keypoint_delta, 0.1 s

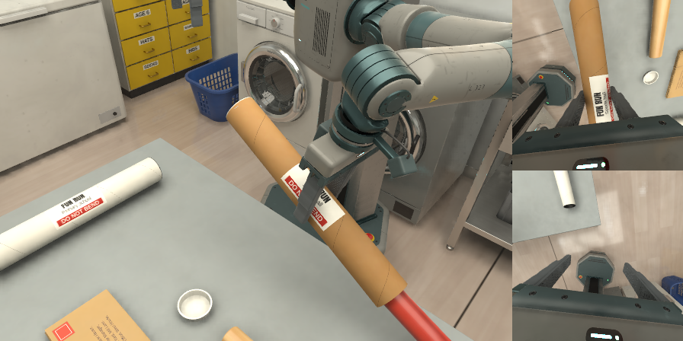R -162 315 984, 0 100 0, -45 0 89, 128. L 102 476 504, -18 96 20, -75 0 -66, 59. Camera 636, 0 63 78, 100 0 0

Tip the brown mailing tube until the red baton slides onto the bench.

R500500500501500500501500500 L476527527509501504494501491
